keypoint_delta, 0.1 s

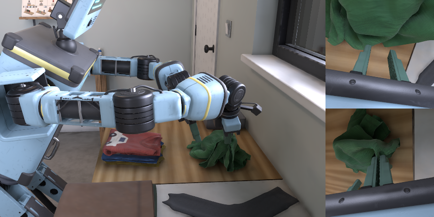R 213 472 943, 10 93 35, 11 34 -93, 3. L 120 504 1023, 30 94 -13, 9 -16 -98, 34. Base. Camera 602, 0 36 93, 100 0 0

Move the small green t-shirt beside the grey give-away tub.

R501504494499497503498495512 L506510484500504507500500508
